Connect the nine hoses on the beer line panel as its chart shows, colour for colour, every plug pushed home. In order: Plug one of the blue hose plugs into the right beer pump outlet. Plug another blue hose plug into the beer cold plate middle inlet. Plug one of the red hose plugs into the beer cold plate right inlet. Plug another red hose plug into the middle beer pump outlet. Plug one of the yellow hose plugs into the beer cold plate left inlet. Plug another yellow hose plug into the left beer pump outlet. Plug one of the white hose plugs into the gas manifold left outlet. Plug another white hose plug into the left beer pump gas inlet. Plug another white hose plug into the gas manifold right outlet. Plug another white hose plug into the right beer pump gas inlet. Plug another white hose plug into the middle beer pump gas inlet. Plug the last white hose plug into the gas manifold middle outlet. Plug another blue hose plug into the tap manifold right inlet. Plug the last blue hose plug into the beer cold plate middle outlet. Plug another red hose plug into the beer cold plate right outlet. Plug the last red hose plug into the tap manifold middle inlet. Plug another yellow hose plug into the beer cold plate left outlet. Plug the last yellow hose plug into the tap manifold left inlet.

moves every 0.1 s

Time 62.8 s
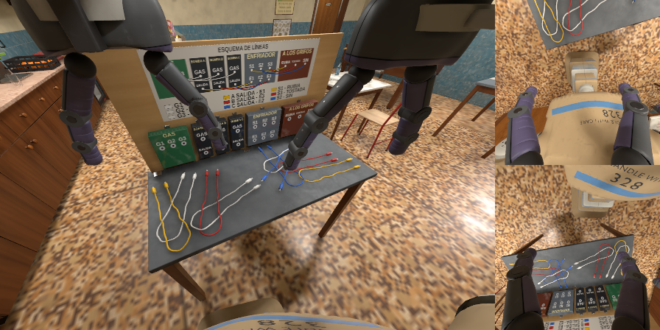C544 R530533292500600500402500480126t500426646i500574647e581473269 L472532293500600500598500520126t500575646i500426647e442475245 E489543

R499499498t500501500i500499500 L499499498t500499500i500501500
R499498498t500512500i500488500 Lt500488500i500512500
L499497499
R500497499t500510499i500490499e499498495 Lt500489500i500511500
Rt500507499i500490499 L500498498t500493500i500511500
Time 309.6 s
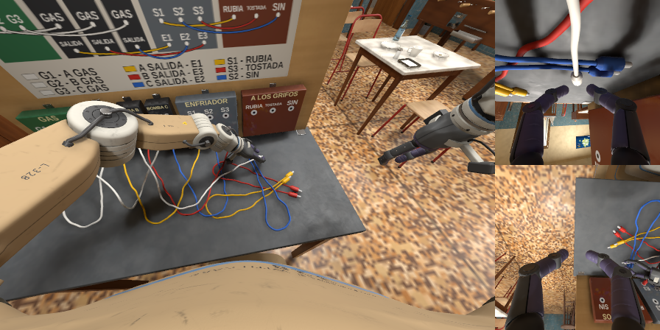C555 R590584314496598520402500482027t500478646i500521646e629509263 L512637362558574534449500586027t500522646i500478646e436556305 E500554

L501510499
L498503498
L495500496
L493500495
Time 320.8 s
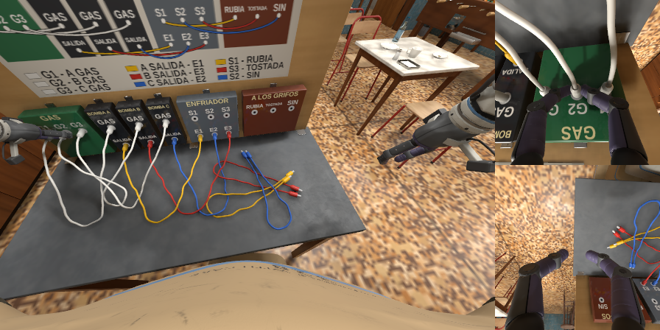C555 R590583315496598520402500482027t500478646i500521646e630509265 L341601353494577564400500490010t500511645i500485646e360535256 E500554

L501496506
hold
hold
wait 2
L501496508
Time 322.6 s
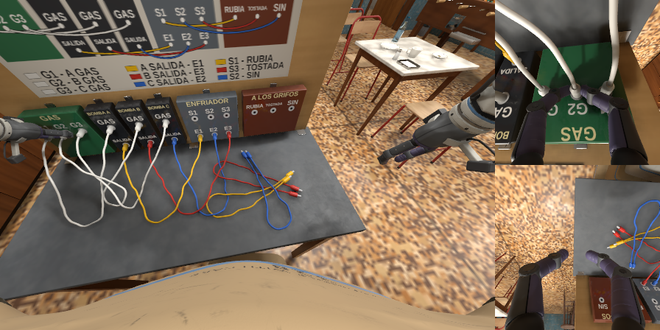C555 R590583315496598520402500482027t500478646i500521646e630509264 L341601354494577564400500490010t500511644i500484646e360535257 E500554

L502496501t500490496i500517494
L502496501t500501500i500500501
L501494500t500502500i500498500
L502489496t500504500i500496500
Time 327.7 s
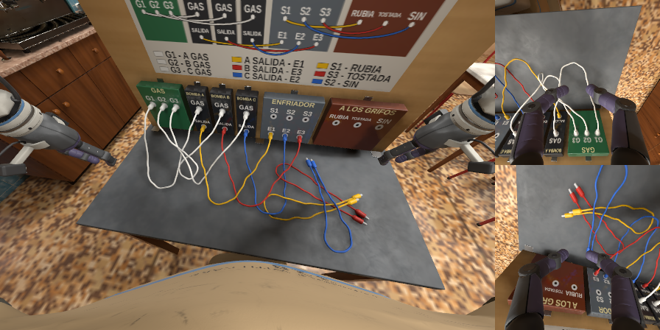C555 R590583314496598520402500482027t500478646i500521646e630509264 L409584313504598521401501517027t500522646i500478646e368510260 E500554

hold
hold
hold
hold
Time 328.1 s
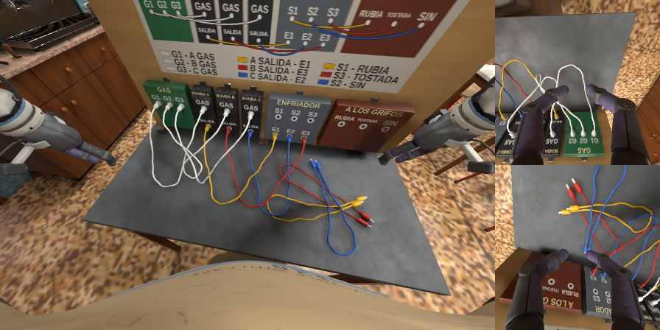C555 R590584315496598520402500482027t500478646i500521646e630509263 L409583313504598521401500517027t500522646i500478646e368510262 E500554

R498499500
R496506505501501500500
R493514512502502500500
R489523521503502500500
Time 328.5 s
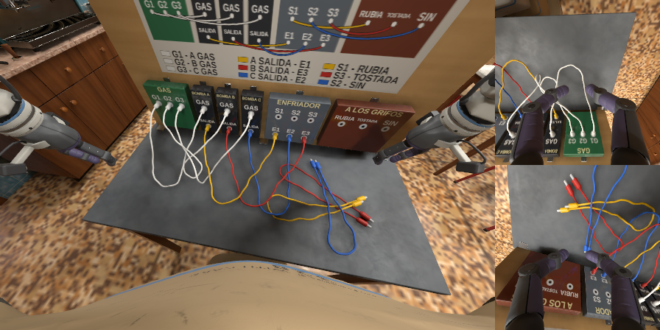C555 R589587317496598521401500484027t500478646i500521646e629509266 L409583313504598521401500517027t500522646i500478646e368510262 E500554

R485529527504502501500
R482534531504503501500
R482535532505503501500e483520534
R482536532506503501500
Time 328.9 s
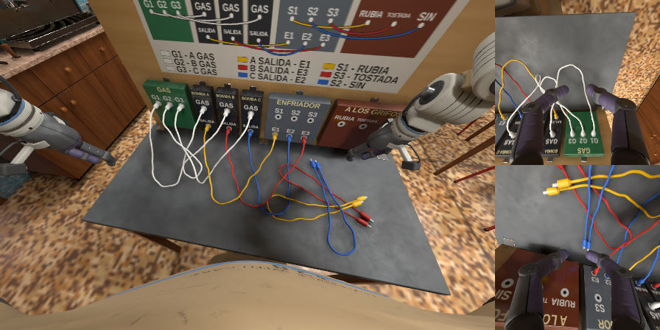C555 R583599329497597525401500487027t500478646i500521646e622514279 L409584313504598521401500517027t500522646i500478646e368510262 E500554

R481537532506503501500
R482538531505503500500
R485538528505503500500
R490537521
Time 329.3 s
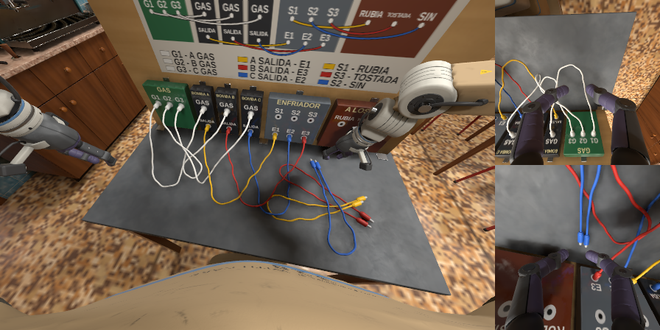C555 R574617344498595531400500492027t500478646i500521646e613524292 L409584313504598521401500517027t500522646i500478646e368510262 E500554

R494532513503501501500
R497522506
R500512502502501500500
R501505501
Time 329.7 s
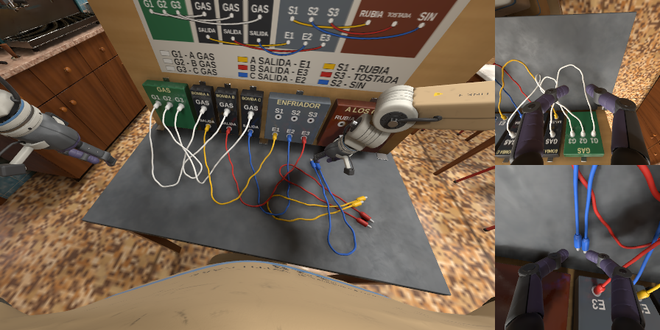C555 R573628348498594534400500493027t500478646i500521646e610531295 L409583313504598521401500517027t500522646i500478646e368510262 E500554

Re500507501
hold
hold
hold
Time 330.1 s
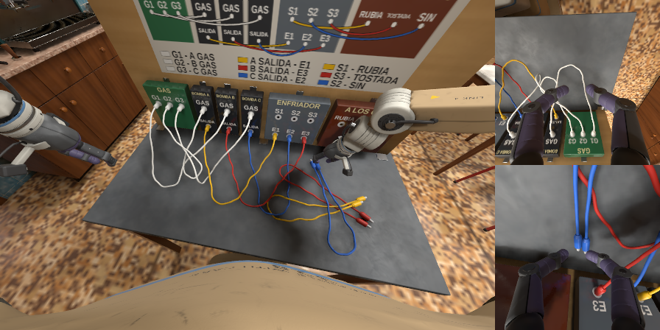C555 R573629348498594534400500494027t500478646i500521646e610533295 L409584313504598521401500517027t500522646i500478646e368510262 E500554

hold
R500499500
R500500502500499500500
R500501504
R500501504
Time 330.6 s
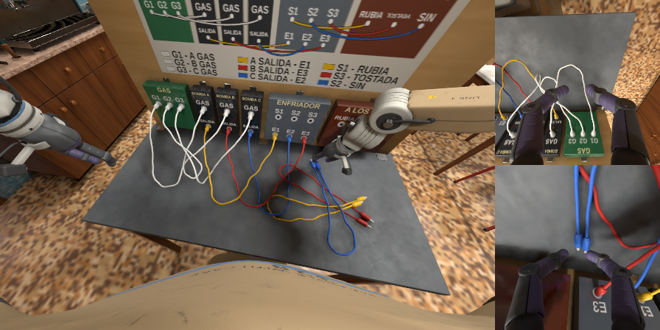C555 R573630350498594534400501493027t500478646i500521646e609534296 L409584313504598521401500517027t500522646i500478646e368510262 E500554

R500501504
R500500505500499501500
R500500505
R500500504
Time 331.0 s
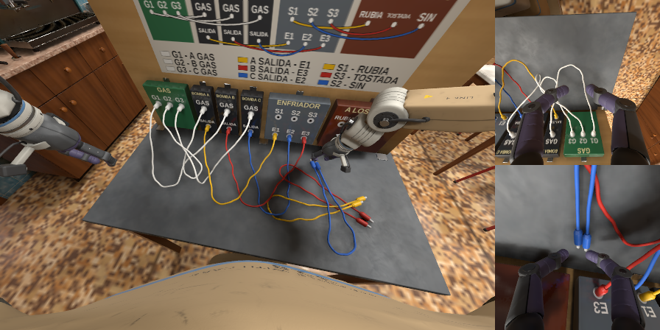C555 R572630352497594534400500492027t500478646i500521646e608535296 L409584313504598521401500517027t500522646i500478646e368510262 E500554

R500501504501499500500
R500501504
R500501504
R500501504500499500500
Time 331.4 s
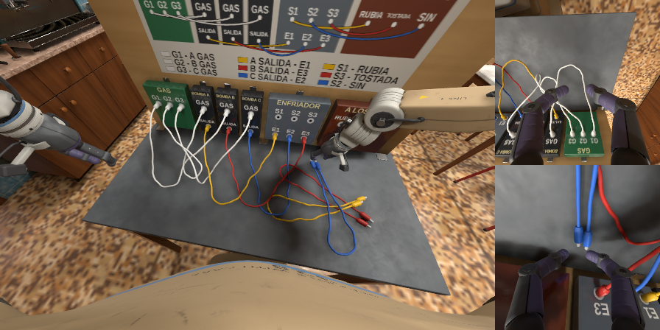C555 R572631354497594534400500491027t500478646i500521646e607535297 L409584313504598521401500517027t500522646i500478646e368510262 E500554

R500500505
R500500504
R500501504
R500501504500499500500
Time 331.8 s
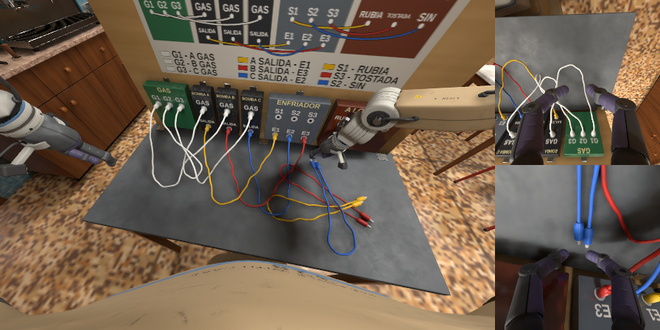C555 R572632357496594534400500490027t500478646i500521646e606536298 L409584313504598521401500517027t500522646i500478646e368510262 E500554

R501500505
R501501504
R500501504
R500501504500499500500
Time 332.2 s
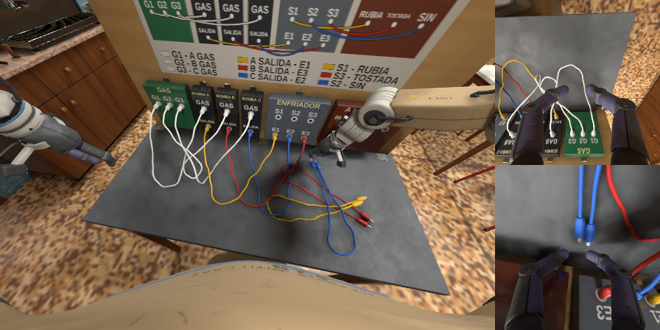C555 R572633359496594534401500489027t500478646i500521646e604537299 L409584313504598521401500517027t500522646i500478646e368510262 E500554

R500500504
R500501504
R500501504
R500502503501499500500
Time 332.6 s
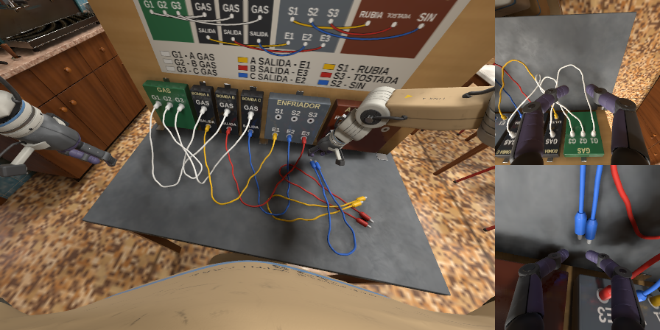C555 R572634361496594534401500488027t500478646i500521646e603538300 L409584313504598521401500517027t500522646i500478646e368510262 E500554

R500503502
R501504501
R501504501
R500504501
